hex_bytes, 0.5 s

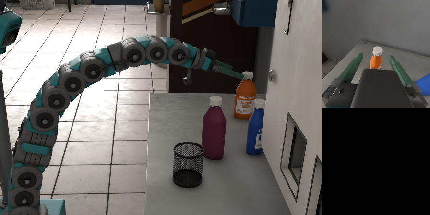R 260 498 1436, 89 37 25, 27 0 -96, 80. Camera 674, 1 41 91, 100 -2 0

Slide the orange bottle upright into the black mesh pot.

82182090D8008008004CC
